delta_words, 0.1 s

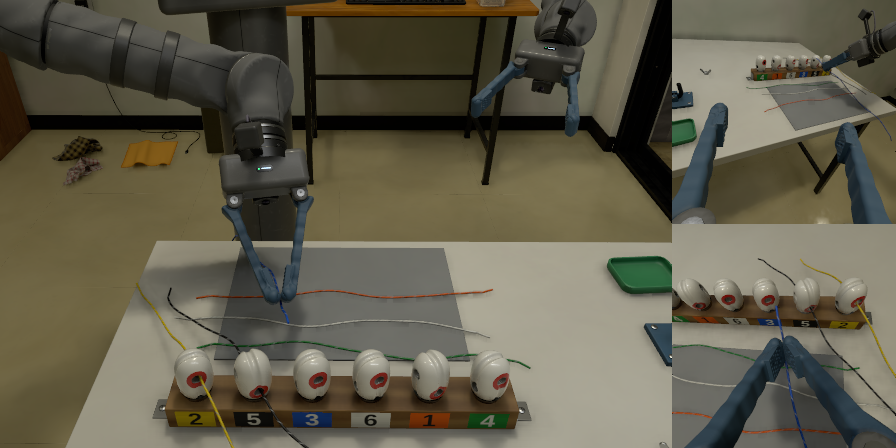R -65 437 490, 15 68 -71, -98 0 -21, 0. L 276 359 795, -46 27 -84, -88 0 48, 124. Camera 520, 0 57 82, 100 0 0

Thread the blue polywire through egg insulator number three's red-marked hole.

R right 1 down 1 near 3 cw 1 L right 0 tipaway 0
